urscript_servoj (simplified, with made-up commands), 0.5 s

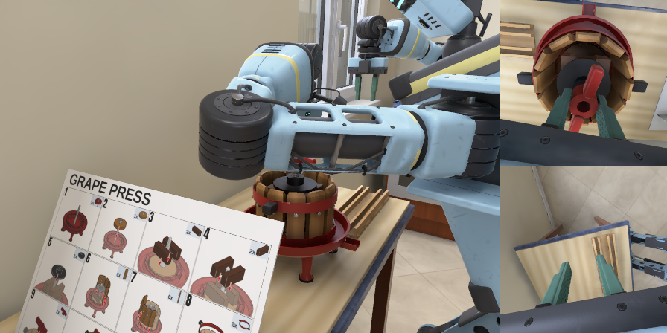R joints 143 63 -87 113 -67 108 -38, 414 -313 1113, -1 1 -100, -100 -5 1, 38. L joints 120 50 -72 131 104 -104 -103, 371 199 1031, 3 0 -100, 10 100 0, 36. Torso joints 403. Base. Camera -4 852 1264, 58 -76 -31, -80 -60 -1
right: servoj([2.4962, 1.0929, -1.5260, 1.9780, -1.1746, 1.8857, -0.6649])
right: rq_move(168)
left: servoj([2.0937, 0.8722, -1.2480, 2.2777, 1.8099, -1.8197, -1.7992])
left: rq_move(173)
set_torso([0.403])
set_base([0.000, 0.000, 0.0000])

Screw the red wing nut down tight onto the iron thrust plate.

left: servoj([2.0987, 0.8664, -1.2548, 2.2767, 1.8090, -1.8251, -2.5173])
left: rq_move(135)
